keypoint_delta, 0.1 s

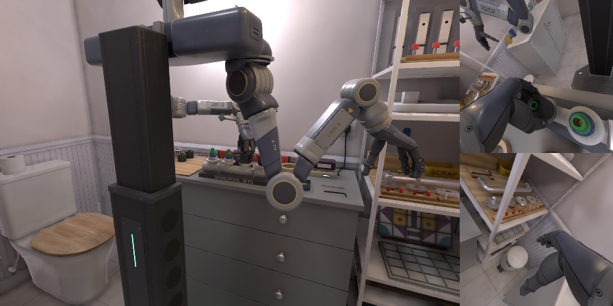R 425 200 602, -1 100 0, 100 1 2, 96, tips 15 -12 123, 21 106 124, 4 106 125, -13 107 122, -28 104 102. L 73 266 1055, 0 100 0, -37 0 93, 45, tips 16 -16 125, 24 -76 126, 6 -75 125, -10 -42 56, -22 -42 51. Base. Camera 388, 0 24 97, 100 1 0

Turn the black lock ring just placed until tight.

R500500501500500499500500499 L499501502523499489477499509t499489499i499509498m500508498r500500500l500500500 B500500500
